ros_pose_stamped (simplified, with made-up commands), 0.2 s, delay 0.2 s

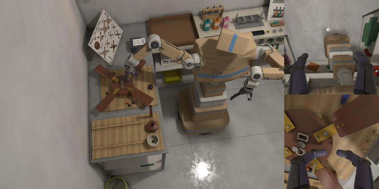R -37 -714 100, 0 0 -100, -32 95 0, 23, tips 0 -20 130, 0 19 131. L 282 92 152, 0 0 -100, 0 -100 0, 126, tips 0 75 146, 0 -74 147. Base. Camera 972 -636 1754, -46 -1 -89, 11 99 -7
right_pose: {position: {x: -0.0368, y: -0.7140, z: 0.1005}, orientation: {x: 0.161, y: -0.987, z: 0.001, w: 0.000}}
right_gripper: {position: 0.0225}
right_thumb: {thumb_x: 0.0000, thumb_y: -0.0201, thumb_z: 0.1301}
right_index: {index_x: 0.0000, index_y: 0.0191, index_z: 0.1306}
left_pose: {position: {x: 0.2819, y: 0.0916, z: 0.1522}, orientation: {x: -1.000, y: 0.000, z: 0.001, w: 0.001}}
left_gripper: {position: 0.1261}
left_thumb: {thumb_x: 0.0000, thumb_y: 0.0746, thumb_z: 0.1460}
left_index: {index_x: 0.0000, index_y: -0.0741, index_z: 0.1465}
base: {forward: 0.0000, left: 0.0000, turn_left: 0.000}

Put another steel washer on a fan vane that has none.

right_pose: {position: {x: 0.0267, y: -0.6571, z: 0.0835}, orientation: {x: -0.251, y: -0.968, z: 0.001, w: -0.002}}
right_thumb: {thumb_x: 0.0000, thumb_y: -0.0200, thumb_z: 0.1302}
right_index: {index_x: 0.0000, index_y: 0.0192, index_z: 0.1305}
left_pose: {position: {x: 0.2818, y: 0.0914, z: 0.1523}, orientation: {x: -1.000, y: 0.000, z: 0.001, w: 0.001}}
base: {forward: -0.0003, left: 0.0002, turn_left: 0.000}
